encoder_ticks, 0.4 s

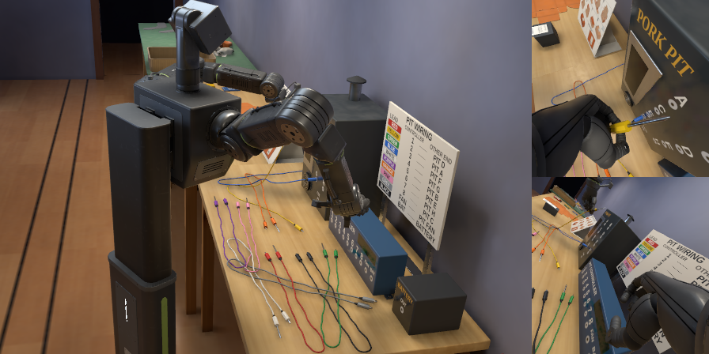R joints 29 127 -82 132 -126 -24 -157, 300 -402 246, 31 14 -94, 85 40 34, 13, tips 14 22 91, 14 58 91, 6 37 62, -9 34 56, -18 33 50. L joints 92 37 -94 101 74 -70 142, 568 65 287, 14 -69 -71, -44 -69 58, 0, tips 14 -34 90, 16 -41 91, 6 -38 53, -9 -36 47, -18 -35 43. Torso joints 834. Base. Camera -834 -1218 994, 64 65 -42, 73 -68 5
2376,3493,1119,3547,610,1769,257,13,14,22,91,14,58,91,6,37,62,-9,34,56,-18,33,50,3091,2468,979,3195,2885,1250,3663,0,14,-34,90,16,-41,91,6,-38,53,-9,-36,47,-18,-35,43,834,0,0,2048

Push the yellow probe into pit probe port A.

2377,3491,1117,3547,611,1770,255,13,14,22,91,14,57,91,6,37,62,-9,34,56,-18,33,49,3096,2462,970,3190,2875,1246,3696,0,16,-41,87,17,-35,87,6,-38,52,-9,-36,47,-18,-35,43,835,0,0,2048
